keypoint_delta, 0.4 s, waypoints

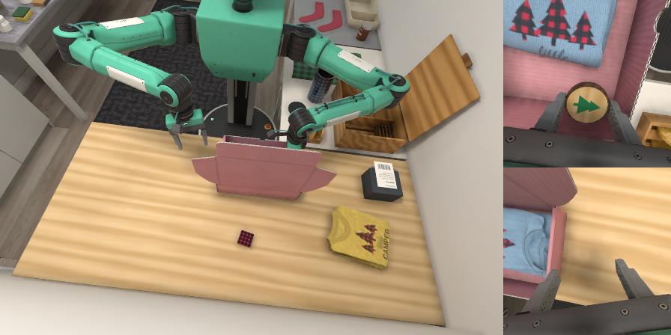R -156 702 448, 11 97 -22, -97 6 -23, 77. L 204 809 480, 0 100 1, 12 -1 99, 58. Base. Camera 888, 6 89 46, 100 -7 0

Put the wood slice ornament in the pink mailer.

R500500500 L501509500499499495500499506 B500500500
